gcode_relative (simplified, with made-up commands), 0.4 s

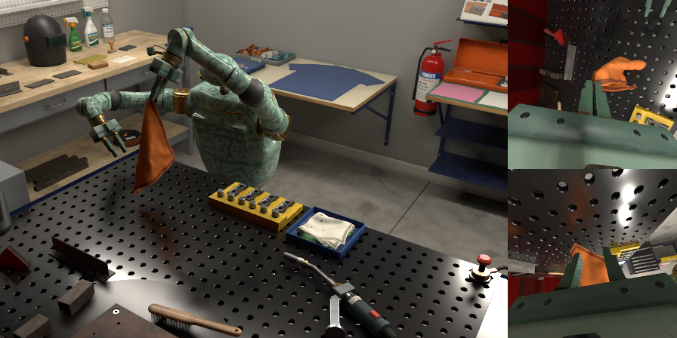R 557 -195 138, 0 70 -71, -100 1 0, 36. L 583 35 414, 52 -18 -83, -85 0 -53, 3. Base. Camera 1786 1235 1026, -74 -49 -47, -56 83 1

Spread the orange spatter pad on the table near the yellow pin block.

T1 G91 G1 X-5.7 Y10.8 Z3.6 A0.7 B-0.4 C-3.1 S35.8
T2 G91 G1 X0.3 Y3.6 Z-0.9 A0.4 B0.2 C2.8 S0.1
